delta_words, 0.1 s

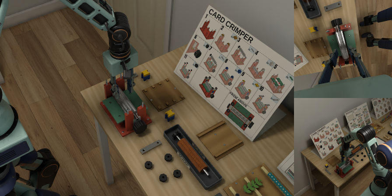R -76 971 805, 1 100 1, -85 1 -53, 42. Base. Camera 1104, 0 78 62, 100 -1 0

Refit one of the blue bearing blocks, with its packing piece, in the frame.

R right 2 up 29 ccw 1 close 5 B500500500
